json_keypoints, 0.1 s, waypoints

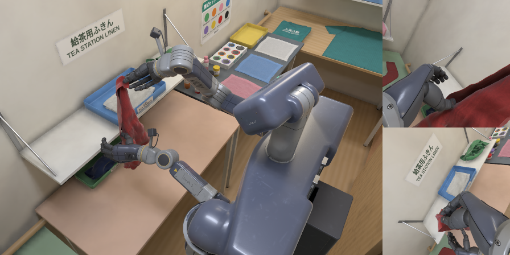R 592 -78 675, 65 64 -41, 46 -76 -46, 0, tips 14 38 125, 22 51 126, 4 52 126, -13 47 122, -28 49 109. L 613 21 456, 90 -38 -21, -40 -91 -9, 55, tips 15 -12 124, 21 -82 125, 4 -82 125, -12 -83 122, -28 -84 109. Base. Camera -37 473 1279, 39 -58 -72, -83 -56 0
{"right": {"points": [514.1, -154.5, 724.0, 587.5, -70.0, 679.8, 596.8, -85.1, 670.6], "thumb": [13.9, 37.5, 125.2], "index": [21.8, 51.3, 126.0], "middle": [4.0, 52.2, 125.8], "ring": [-12.7, 47.3, 121.9], "little": [-27.8, 48.6, 109.1]}, "left": {"points": [504.9, 66.4, 480.7, 598.3, -12.9, 452.7, 628.3, 55.4, 459.2], "thumb": [15.1, -11.9, 124.1], "index": [20.6, -81.6, 125.0], "middle": [4.1, -82.0, 125.0], "ring": [-12.2, -82.9, 121.8], "little": [-27.7, -84.0, 109.2]}, "base": [0.0, 0.0, 0.000]}

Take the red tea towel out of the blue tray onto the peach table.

{"right": {"points": [513.9, -154.3, 724.3, 587.3, -69.9, 679.8, 596.7, -85.2, 670.8], "thumb": [18.5, 69.9, 110.4], "index": [19.0, 32.7, 117.6], "middle": [4.7, 43.6, 121.6], "ring": [-12.6, 47.1, 121.8], "little": [-27.8, 49.2, 109.1]}, "left": {"points": [510.7, 68.4, 480.0, 604.1, -11.0, 451.9, 634.1, 57.5, 458.5], "thumb": [15.1, -11.6, 124.1], "index": [20.7, -81.4, 124.9], "middle": [4.1, -81.8, 124.9], "ring": [-12.3, -82.8, 121.8]}, "base": [-0.2, 0.0, 0.000]}
